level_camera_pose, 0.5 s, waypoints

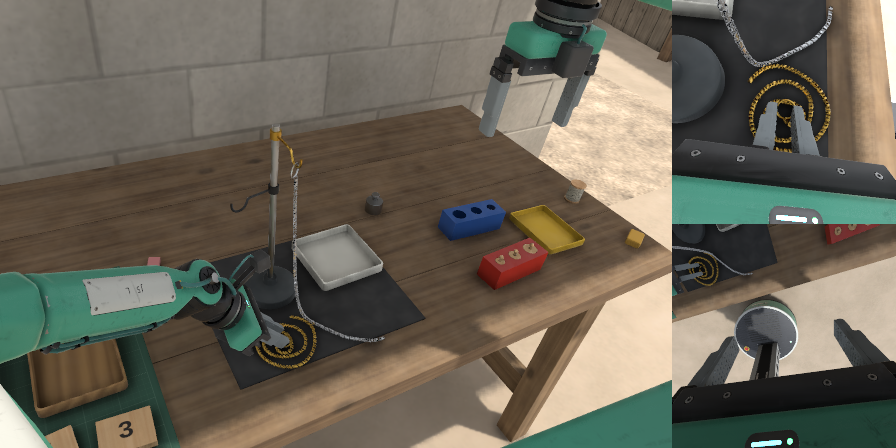R 279 302 625, 0 100 0, 92 0 39, 110. L -24 720 590, 61 75 27, 40 0 -91, 17. Camera 742, 6 62 78, 99 -10 0
R570576406500600500592500539110 L494680397561575527540500409017

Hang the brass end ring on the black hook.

L494681398561574527540501409030
